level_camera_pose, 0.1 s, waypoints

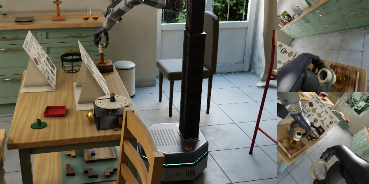R -166 485 2586, 0 100 0, -89 0 -46, 53, tips 15 10 124, 23 78 125, 6 78 125, -10 43 56, -22 42 50. L -230 606 2379, 1 100 -1, 86 -2 -51, 47, tips 15 -16 124, 23 -78 125, 6 -78 125, -10 -40 66, -22 -39 59. Base. Camera 1576, 0 36 93, 100 -1 0
R459621896500600500411500454053t500500500i500500500m500500500r500500500l500500500 L442652845501600499586498449047t500500500i500500500m500500500r500500500l500500500 B500500500

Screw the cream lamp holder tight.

R458621896500600500411500455038t501524497i499489498m500489497l501499500 L442651845501600500600499498048l500500499
